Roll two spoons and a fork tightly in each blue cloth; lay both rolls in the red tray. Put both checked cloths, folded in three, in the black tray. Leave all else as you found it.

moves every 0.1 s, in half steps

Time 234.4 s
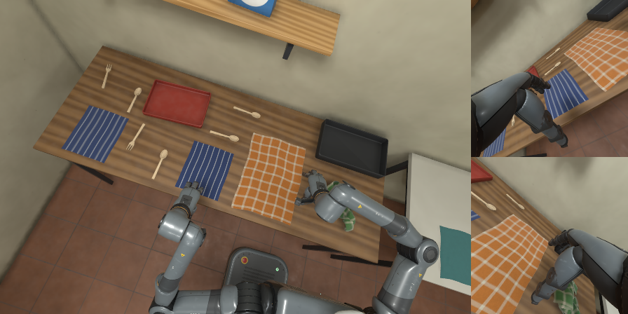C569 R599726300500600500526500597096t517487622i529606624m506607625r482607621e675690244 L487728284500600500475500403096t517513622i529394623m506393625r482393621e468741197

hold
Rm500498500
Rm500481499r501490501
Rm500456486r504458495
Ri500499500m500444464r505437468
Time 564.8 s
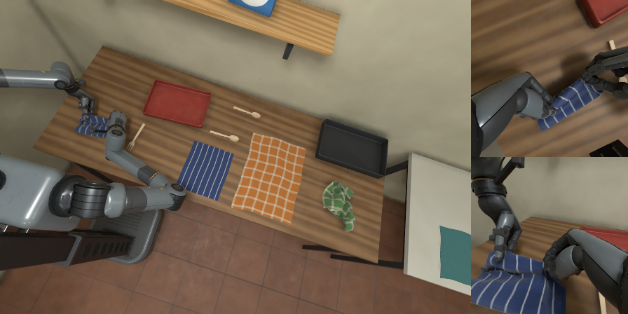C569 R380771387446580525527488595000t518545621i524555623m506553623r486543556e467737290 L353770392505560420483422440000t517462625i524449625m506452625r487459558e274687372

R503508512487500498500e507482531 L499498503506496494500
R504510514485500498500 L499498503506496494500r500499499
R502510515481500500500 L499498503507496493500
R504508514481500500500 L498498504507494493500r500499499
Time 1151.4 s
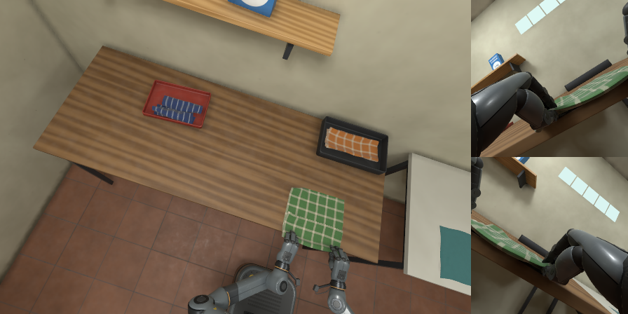C569 R649780240515561578518421559000t517533623i524549624m506546623r487540561e684748117 L601780255532562572482579441001t517470623i523454623m506452624r487459566e500738190

Rt501506499m500498500r500500497 Lt500496501r500500501
Ri500496498m500498499 Lt500494500
Ri500495498m500497499r500501498 Lt500492500
Rt501507498r500501498
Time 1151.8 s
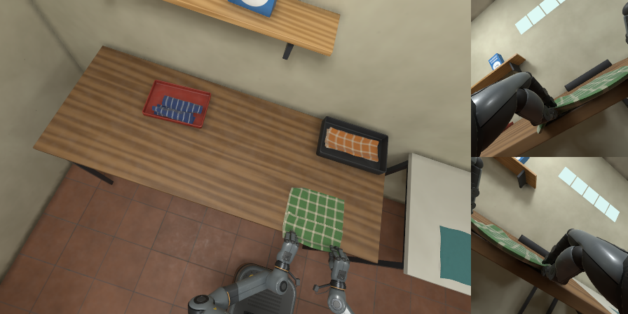C569 R649780240515561578518421559000t517532623i524547624m506546623r487540559e684748117 L601780255532562572482579441000t517468624i524452624m506452625r487460567e500738190

Rt501508498 Lt500495499
Rr500501499 Lt501492498i500503499m500503499r500500499
R501496502 L500498500t501488496i500506498m500505498r500500497
R501486506r500502499 L502488503
R504474510 L504474510r500500497e496494509
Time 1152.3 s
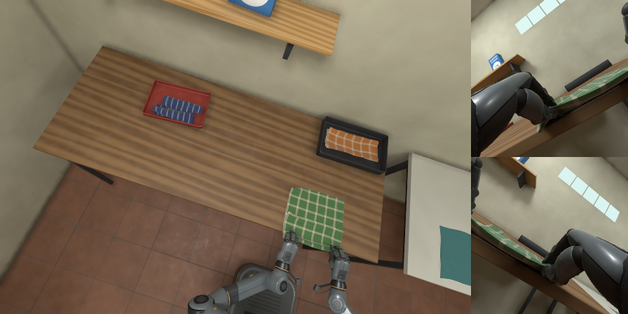C569 R649779241515561578518421559000t517532623i523547624m506545624r487542557e684748117 L601779255532561572482579441000t517466624i524451624m506453625r487460564e500738190

R505462516498500501500 L505460516498500501500r500500497e494490513
R505452520 L506452522r500500497
R506448525497500499500 L508448524498500501500r500500497
R509450525 L509448525r500500497
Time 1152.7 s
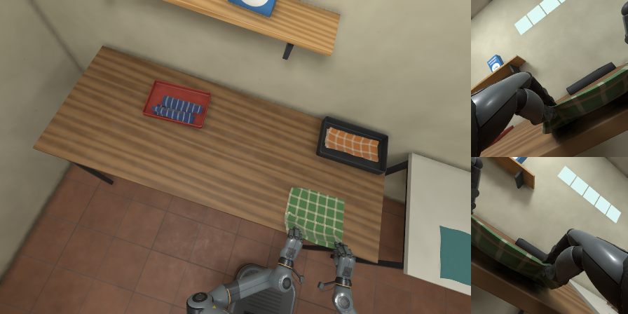C569 R650769245515562577518422560000t517532623i523547624m506545624r486543556e682748117 L603769260531563571481578440000t517466624i524451624m506453625r487460561e499736193

R510452527 L510450527
R511452529 L511452529r500499497
R511450529 L511452529
R511452529 L511452529
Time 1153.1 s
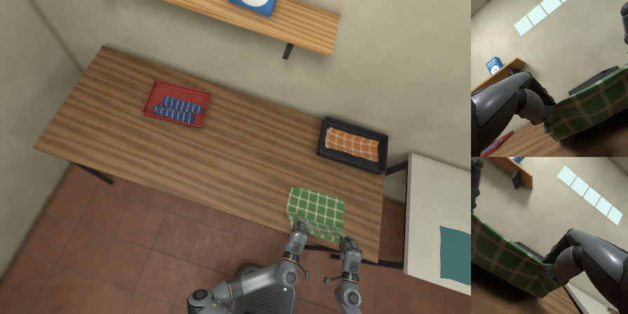C569 R652760250515563577518422560000t517532623i523547624m506545624r486543556e679751119 L605760265531563571481578440000t517466624i524451624m506453625r487459558e499736196

R511452529 L510452527r500499499e506498525
R511452529 L510452527
R511450526 L512450528r500499499
R513450525 L513450525
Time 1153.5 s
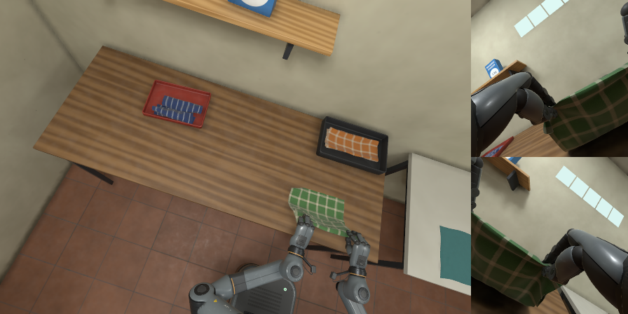C569 R655749257515563577518422560000t517532623i523547624m506545624r486543556e678753125 L607749272531563571481578440000t517466624i524451624m506453625r486458557e501736201

R514450522 L514450522
R514448519 L516450518
R516448518 L518448517e516500530
R518448517 L518448517e517496534
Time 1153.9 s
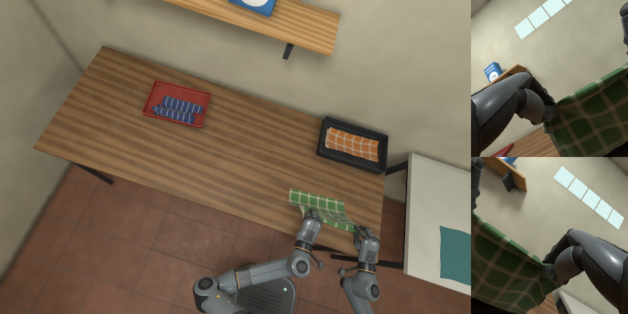C569 R658738262515563577518422560000t517532623i523547624m506545624r486543556e680754132 L611738277531563571481578440000t517466624i524451624m506453625r486457556e505736206

R518448514 L517448516
R518446514 L517448516
R517448516 L517448513
R517448513 L519448512
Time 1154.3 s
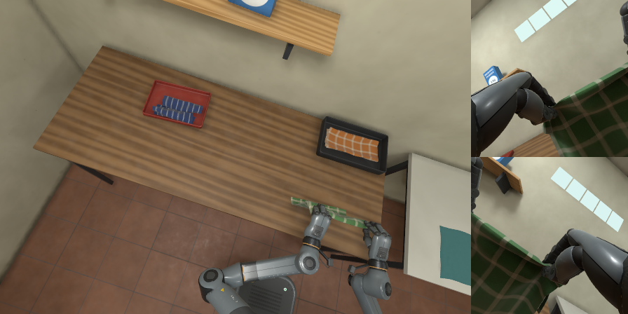C569 R662727265515563577518422560000t517532623i523547624m506545624r486543556e684754140 L615726280531563572481578440000t517466624i524451624m506453625r486457556e509736213

R520446509e525492536 L519448512e526494538
R519446507e527490535 L520448509
R520446506e524488535 L521448503500502500500
R523448502e522488531 L522448501
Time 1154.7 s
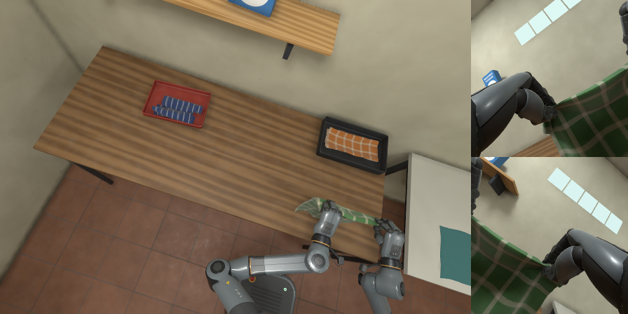C569 R666715267515563577518422560000t517532623i523547624m506545624r486543556e689752148 L619715282531563571481578440000t517466624i524451624m506453625r486457556e515735221

R521448499e522488528 L521446499500500500500
R521450499e521486530 L521450499
R519452500e519486526 L519456500
R516462499e515488521 L514464500
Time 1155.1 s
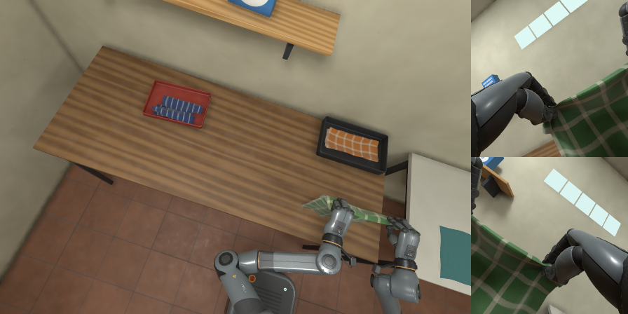C569 R671704268515563577518422560000t517532623i523547624m506545624r486543556e693749154 L624705282531563571481578440000t517466624i524451624m506453625r486457556e523733228

R511474498e511492517 L510472501
R504482500e506496510 L506482499
R503492501e503496505
L500498500
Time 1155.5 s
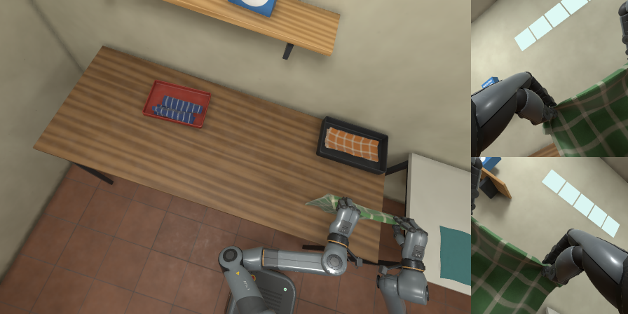C569 R672700268515563577518422560000t517532623i523547624m506545624r486543556e695747156 L625700282531563571481578440000t517466624i524451624m506453625r486457556e526732231

hold
hold
hold
hold
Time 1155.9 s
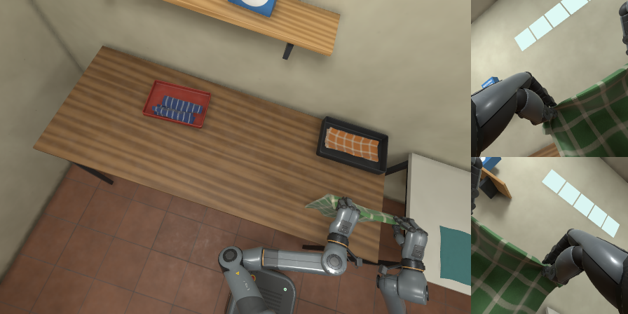C569 R672700268515563577518422560000t517532623i523547624m506545624r486543556e695747156 L625700282531563571481578440000t517466624i524451624m506453625r486457556e526732231

hold
hold
hold
hold
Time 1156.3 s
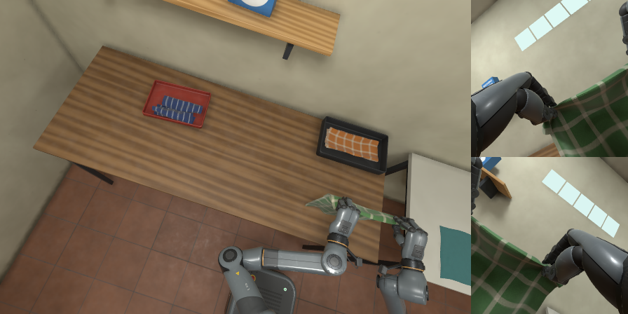C569 R672701268515563577518422560000t517532623i523547624m506545624r486543556e695747156 L625700282531563571481578440000t517466624i524451624m506453625r486457556e526732231

hold
B503500500
B512500498
R501500502 L501500502 B524500496
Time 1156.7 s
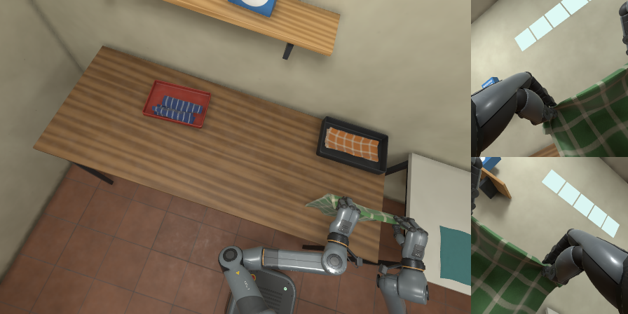C569 R672700268515562577518422560000t517532623i523547624m506545624r486543556e696747158 L625700283531562572481578440000t517466624i524451624m506453625r486457556e526732233

B535500494
B545500492
B553499491
B559499490
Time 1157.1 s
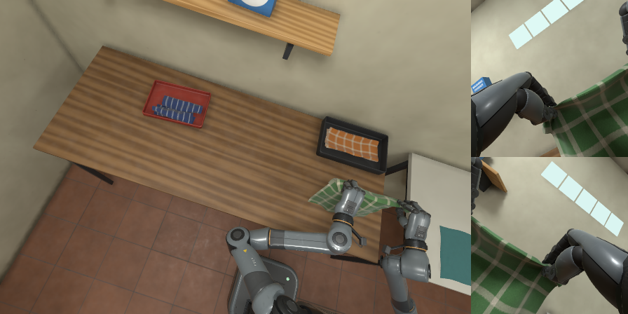C569 R681700285517562576519422560000t517532623i523547624m506545624r486543556e702747173 L634700301533563571480578440000t517466624i524451624m506453625r486457556e534732251

B564499490
B566499491
B566499490
B563499491
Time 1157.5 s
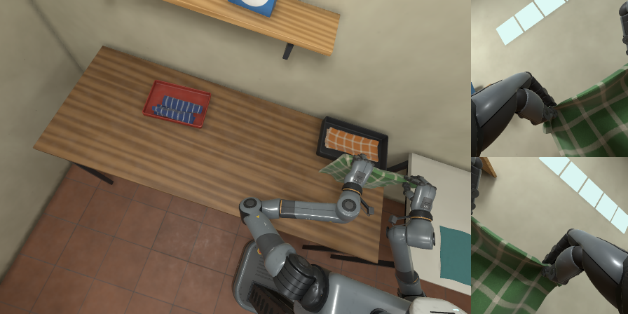C569 R694701309519563576521422559000t517532623i523547624m506545624r486543556e711747197 L648701327535563570478578441000t517466624i524451624m506453625r486457556e546732280

B559500492
B553500493
B545500493
B535500492
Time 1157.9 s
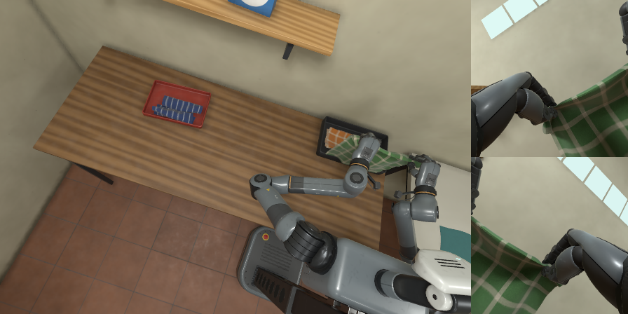C569 R705701329521563575523422559000t517532623i523547624m506545624r486543556e719747216 L659701348537563569477578441000t517466624i524451624m506453625r486457556e556732303

B524500495
B512500498
hold
hold
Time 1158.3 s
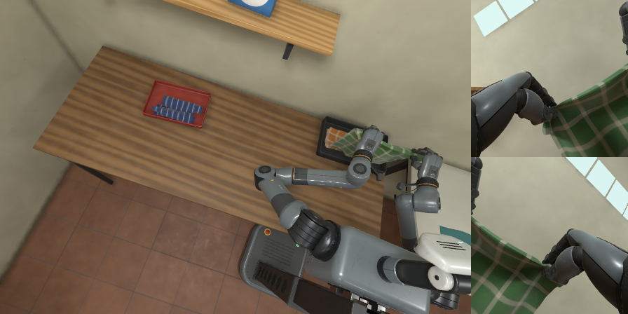C569 R709701335521563575523422558000t517532623i523547624m506545624r486543556e722747222 L663701354537563568476578442000t517466624i524451624m506453625r486457556e560732310

hold
hold
hold
hold
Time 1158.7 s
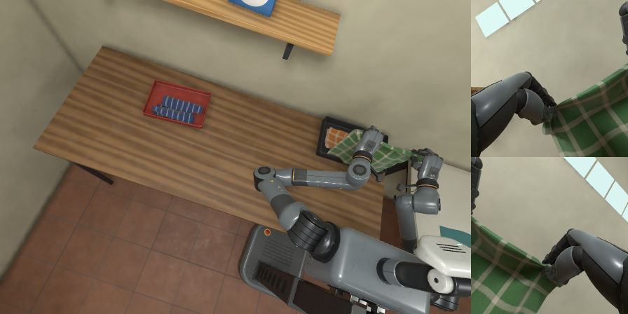C569 R709701334522563575523422558000t517532623i523547624m506545624r486543556e722747221 L663700353537563568476578442000t517466624i524451624m506453625r486457556e560732310

hold
hold
hold
hold
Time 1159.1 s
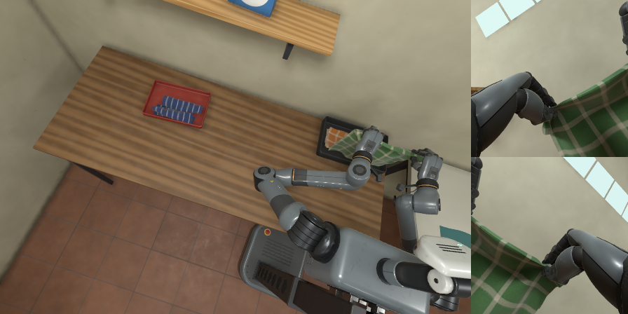C569 R708700334522562575523422558000t517532623i523547624m506545624r486543556e722747221 L663700353537563569476578442000t517466624i524451624m506453625r486457556e560732310

hold
hold
hold
hold
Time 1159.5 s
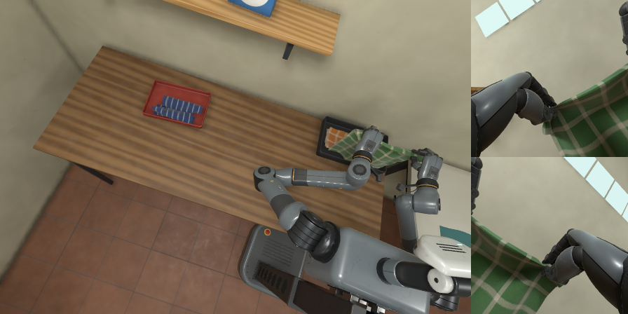C569 R709700334522563575523422558000t517532623i523547624m506545624r486543556e722747221 L663700353537563569476578442000t517466624i524451624m506453625r486457556e560732310

hold
R505502508 L504502507
R509502518498498501500 L509502515498498501500
R512502528498496501500 L514504527498496501500
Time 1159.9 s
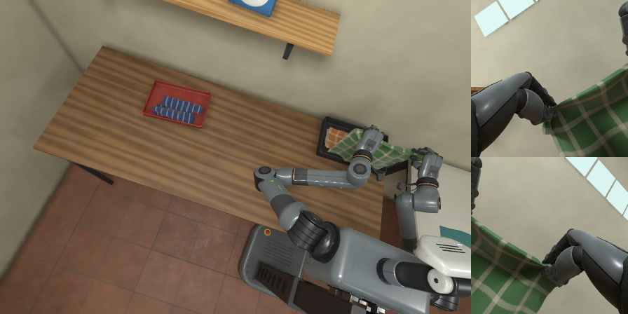C569 R709701335521563575523422559000t517532623i523547624m506545624r486543556e722747223 L663701354537563569476578442000t517466624i524451624m506453625r486457556e561732310

R518504536498494501500 L517504532498494501500
R521504538498494501500 L519506535497494499500
R521504538498496501500 L519504535497494499500
R519504538498496501500 L517506534498494501500
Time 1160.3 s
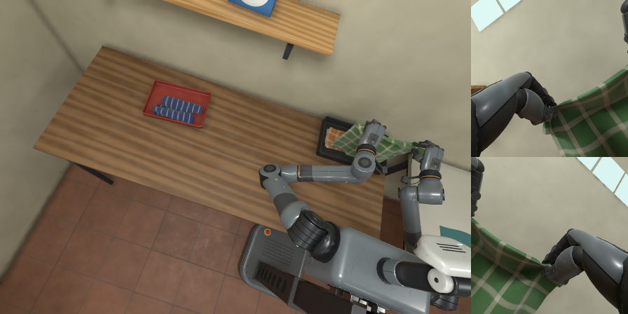C569 R714702344518564575521424561000t517532623i523547624m506545624r486543556e724745227 L668702362533564569479576439000t517466624i524451624m506453625r486457556e566732312

R517504539498494501500 L517506534498494501500e520490513
R517504539 L515506535497496502500
R517506539498496501500 L513506537496498500500
R515506540497498502500 L512508538496500500500
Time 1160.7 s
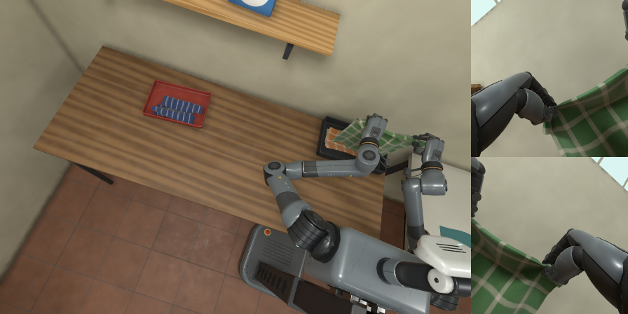C569 R717703351515565574520424562000t517532623i523547624m506545624r486543556e726742232 L671703369530566569480575437000t517466624i524451624m506453625r486457556e570730315

R513508539497498502500 L512508538496500500500
R511510540496500500500e508484528 L512508538497500502500
R511510540496500500500 L510508536497500502500
R511508540495500503500 L509508537496500500500
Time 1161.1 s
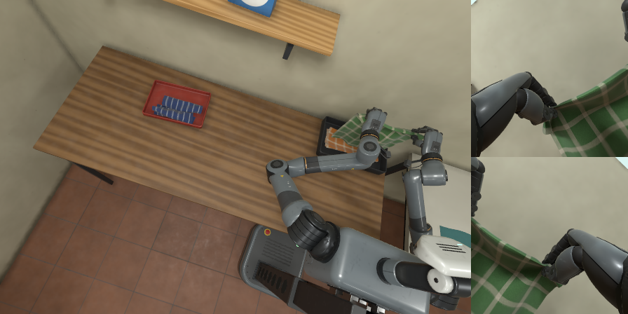C569 R720705360514568572520427565000t517532623i523547624m506545624r486543556e728739238 L673705377530568567479573434000t517466624i524451624m506453625r486457556e573728317

R511508540495500503500 L510508536496500500500e509486511
R511510540496500500500 L510510536496500500500
R511510540496500500500 L510510536496500500500
R511512540494500501500 L509512537494500501500
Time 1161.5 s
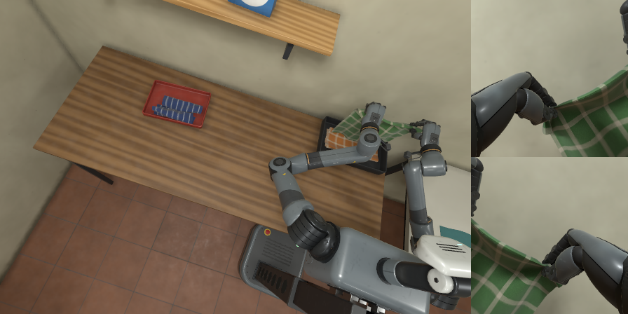C569 R722708370513571569521430568000t517532623i523547624m506545624r486543556e727736244 L676708386529571564479570431000t517466624i524451624m506453625r486457556e575726318

R510514539494500501500 L510512536494500501500
R509514534494500501500 L509512530495500503500
R508510528495500503500 L506512525497500502500
R504508518497500502500 L504506518497500499500
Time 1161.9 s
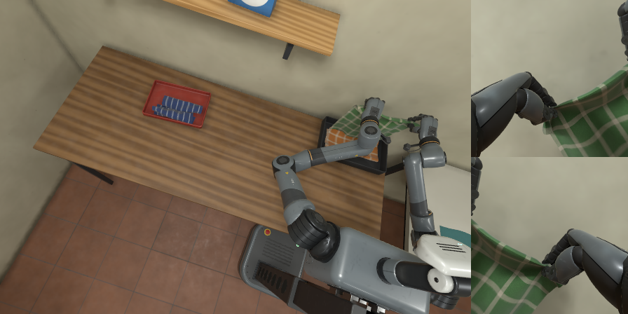C569 R725711378511575566522434571000t517532623i523547624m506545624r486543556e727733250 L677711393528574561478567429000t517466624i524451624m506453625r486457556e578725320

R505506511 L503504512497500499500
R503502505
hold
hold
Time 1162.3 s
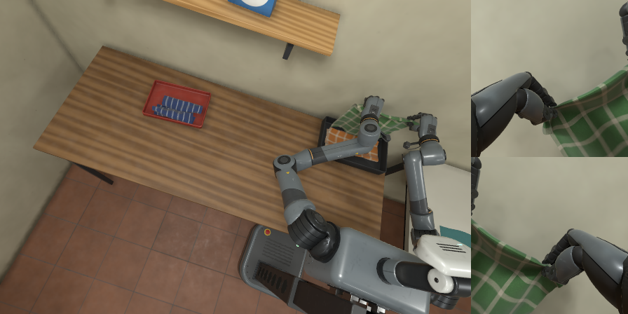C569 R725712379511575565522434572000t517532623i523547624m506545624r486543556e726732251 L678711394528575560478566428000t517466624i524451624m506453625r486457556e579724320

hold
L500500500
hold
hold
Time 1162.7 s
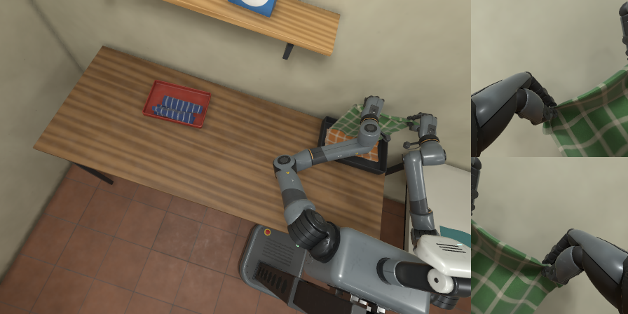C569 R725711379511575565522434572000t517532623i523547624m506545624r486543556e726732251 L678711394528575560478566428000t517466624i524451624m506453625r486457556e579724320

hold
hold
hold
hold
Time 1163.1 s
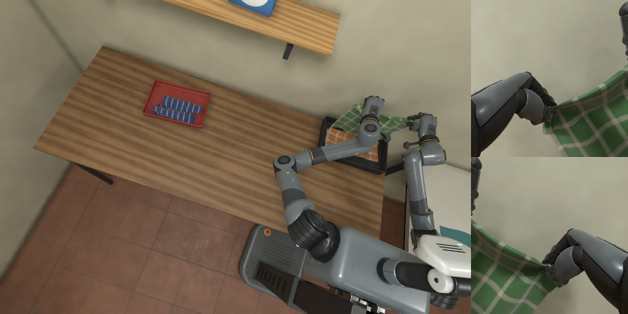C569 R725711379511575565522434572000t517532623i523547624m506545624r486543556e726732251 L678711394528575560478566428000t517466624i524451624m506453625r486457556e579724320

hold
hold
hold
hold
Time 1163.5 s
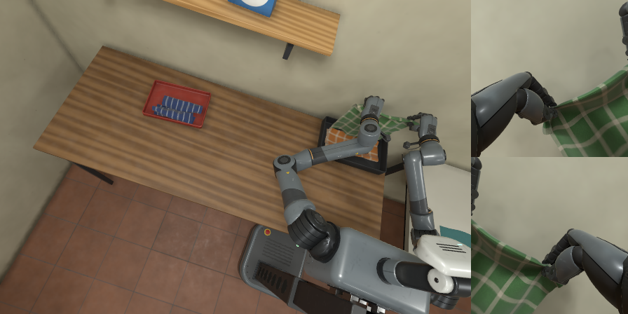C569 R725711379511575565522434572000t517532623i523547624m506545624r486543556e726732251 L678711394528575560478566428000t517466624i524451624m506453625r486457556e579724320

hold
hold
hold
hold
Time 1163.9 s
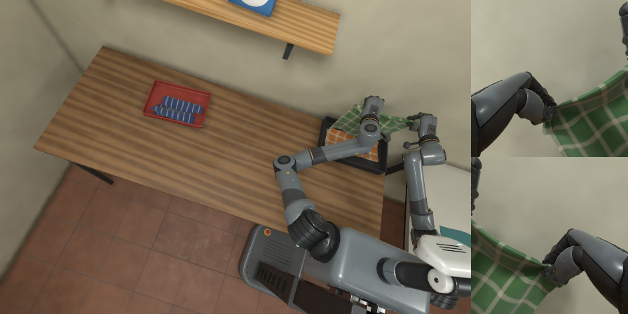C569 R725711379511575565522434572000t517532623i523547624m506545624r486543556e726732251 L678711394528575560478566428000t517466624i524451624m506453625r486457556e579724320

R499508498 L499508498
R498518497 L500518496
R495526489498500501500 L497526488498500501500
R495530480494500501500 L495528480497500502500
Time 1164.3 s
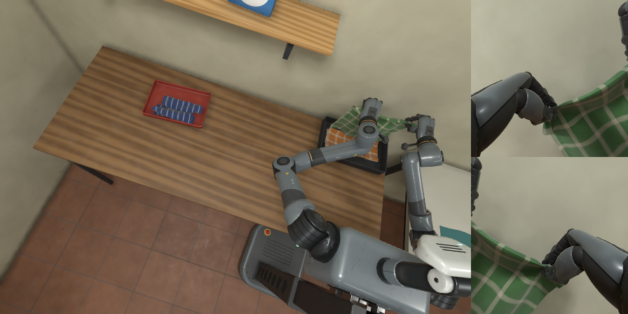C569 R725715378511575565523434572000t517532623i523547624m506545624r486543556e726734250 L678715393528575559478565428000t517466624i524451624m506453625r486457556e578726319

R493530474494500501500 L491528475494500501500e484510493
R492528472494500501500 L492528472492500503500
R492526472492500503500 L492526472492500503500
R493528474490500504500 L493528474490500504500
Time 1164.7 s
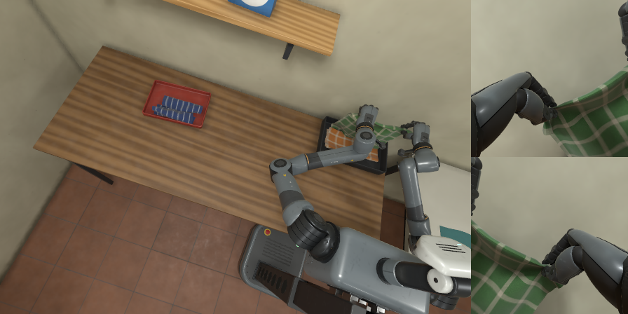C569 R723721372510579561523439575000t517532623i523547624m506545624r486543556e726737245 L676721387527579556477561425000t517466624i524451624m506453625r486457556e576729317

R493528474490500504500 L493530474490500504500
R493530474489500502500 L493528474490500504500
R491528475489500502500e508502479 L493528474490500504500
R493528474490500504500 L493528474490500504500
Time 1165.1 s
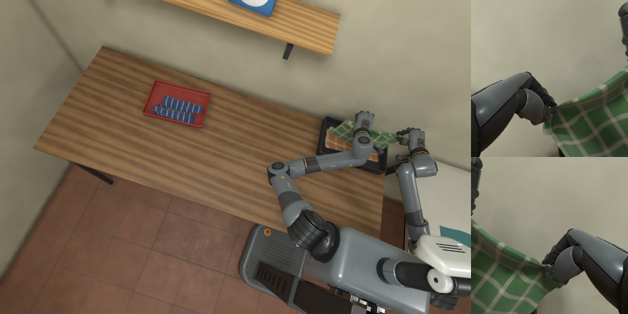C569 R722727367508582556525444579000t517532623i523547624m506545624r486543556e727739240 L675726382525583551476556421000t517466624i524451624m506453625r486457556e574731315

R493528474490500504500 L491530475490500504500
R493530474490500504500 L493528474489500502500
R492528476490500504500 L493528474489500502500
R494530475489500502500 L493528474490500504500
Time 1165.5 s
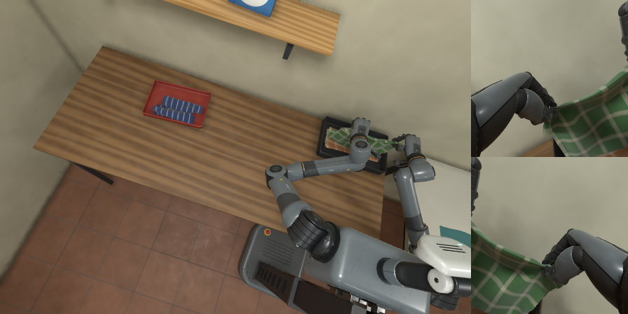C569 R720734361506587549526451583000t517532623i523547624m506545624r486543556e727740236 L673734375523587544474549417000t517466624i524451624m506454625r486457556e572734312

R493528474488500503500 L494528475490500504500
R493528474488500503500 L494530475488500503500e491506494
R491528475488500503500 L493528474488500503500
R492528476488500503500 L491528475489500505500
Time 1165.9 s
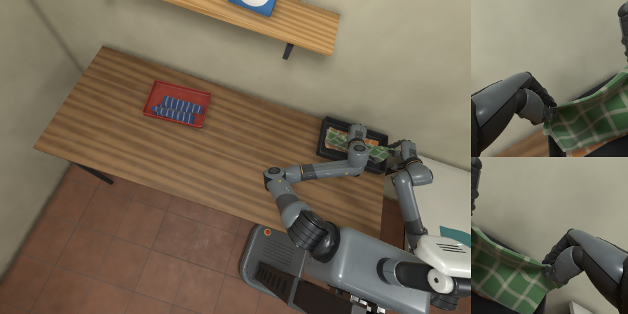C569 R718740355504591542527459587000t517532623i523547624m506545624r486543556e727741232 L671740370521591537473541413000t517466624i524451624m506454625r486457556e571736310

R494530475489500505500 L491530475487500506500
R494528475489500505500 L494528475486502504500
R494524478488500503500 L495524480490500504500
R495522480489500502500 L496520482492500503500
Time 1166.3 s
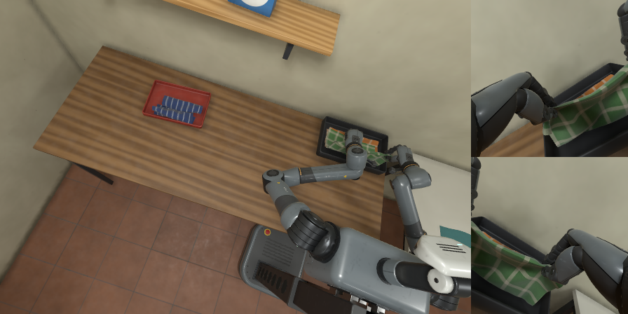C569 R717746350502594534528467590000t517532623i523547624m506545624r486543556e727742229 L670746364518594529472533410000t517466624i524451624m506454625r486457556e570738308

R496516486494500501500 L496516486492500503500
R497510492497500502500 L496510490m500503498
hold
hold
